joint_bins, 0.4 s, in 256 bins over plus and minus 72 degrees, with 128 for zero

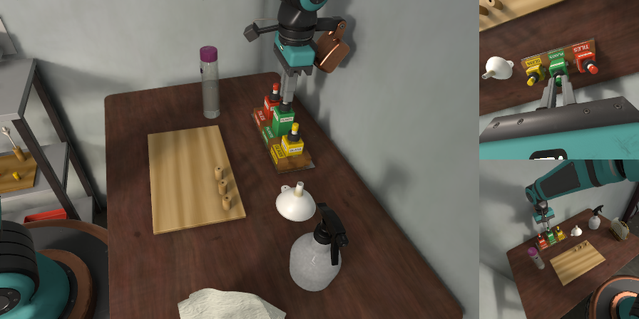R joints 0 8 108 0 65 20, 702 -1 135, 0 0 -100, 35 94 0, 12. Camera 291 -460 522, 39 60 -70, 85 -52 2

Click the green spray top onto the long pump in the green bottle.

128 128 128 128 128 127 116
